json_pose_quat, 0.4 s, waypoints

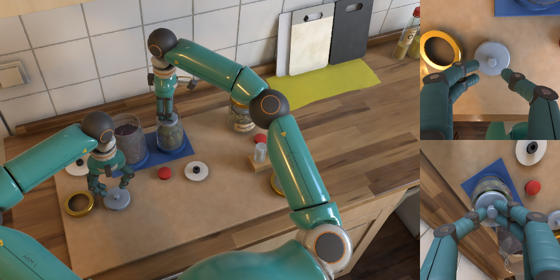R 613 -48 148, -2 1 -100, -89 47 2, 9, tips 0 -12 146, 12 14 147, -12 14 146. L 470 155 80, 0 2 -100, -7 -100 -2, 31, tips 0 25 145, 12 -23 147, -12 -23 147. Base. Camera -185 160 1021, 59 -25 -77, -37 -93 2
{"right": {"position": [0.613, -0.048, 0.148], "rotation": [0.008, 0.517, -0.856, -0.008], "gripper": 0.009, "thumb": [0.000, -0.012, 0.146], "index": [0.012, 0.014, 0.147], "middle": [-0.012, 0.014, 0.146]}, "left": {"position": [0.470, 0.155, 0.080], "rotation": [0.011, -0.999, 0.036, 0.001], "gripper": 0.031, "thumb": [0.000, 0.025, 0.145], "index": [0.012, -0.023, 0.147], "middle": [-0.012, -0.023, 0.147]}, "base": [0.000, 0.000, 0.000]}

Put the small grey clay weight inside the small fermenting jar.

{"right": {"position": [0.613, -0.048, 0.139], "gripper": 0.000, "thumb": [0.000, -0.009, 0.145], "index": [0.012, 0.010, 0.146], "middle": [-0.012, 0.011, 0.146]}, "left": {"index": [0.012, -0.023, 0.146], "middle": [-0.012, -0.023, 0.146]}}
